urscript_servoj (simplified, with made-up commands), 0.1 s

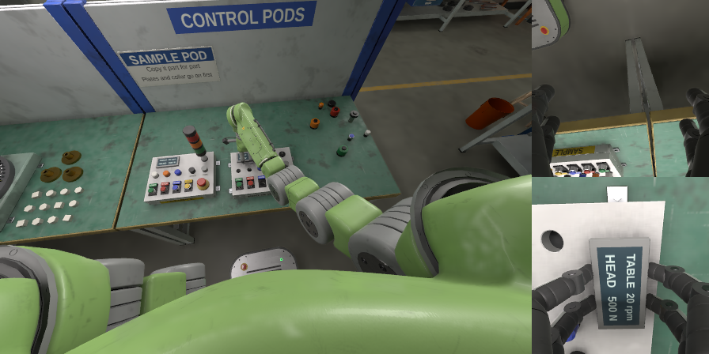R joints -20 40 -1 62 135 126 159, 593 -6 63, -1 -1 -100, 100 -5 -1, 46, tips 18 -31 146, 18 32 146, -18 31 146, -18 -31 146. L joints 91 -13 56 70 96 -165 -113, 151 576 124, 31 -9 -95, 28 96 0, 126, tips 18 74 147, 18 -74 147, -18 -74 147, -18 74 147. Torso joints 746. Base. Head -10 62. Camera 96 -9 773, 46 -8 -88, -18 -98 0
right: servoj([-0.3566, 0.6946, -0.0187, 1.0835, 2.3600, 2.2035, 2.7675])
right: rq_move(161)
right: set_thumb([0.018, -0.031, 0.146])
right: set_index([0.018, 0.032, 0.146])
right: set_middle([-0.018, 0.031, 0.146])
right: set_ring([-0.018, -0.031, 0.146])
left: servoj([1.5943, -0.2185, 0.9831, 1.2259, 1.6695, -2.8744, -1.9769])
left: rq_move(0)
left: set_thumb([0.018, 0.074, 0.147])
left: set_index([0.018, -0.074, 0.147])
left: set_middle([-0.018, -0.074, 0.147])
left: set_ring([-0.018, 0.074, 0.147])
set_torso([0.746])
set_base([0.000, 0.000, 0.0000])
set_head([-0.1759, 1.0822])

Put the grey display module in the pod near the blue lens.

right: servoj([-0.3574, 0.6939, -0.0178, 1.0851, 2.3595, 2.2041, 2.7673])
right: rq_move(191)
right: set_thumb([0.018, -0.014, 0.141])
right: set_index([0.018, 0.006, 0.138])
right: set_middle([-0.018, 0.005, 0.138])
right: set_ring([-0.018, -0.005, 0.138])
set_base([0.000, 0.000, 0.0001])
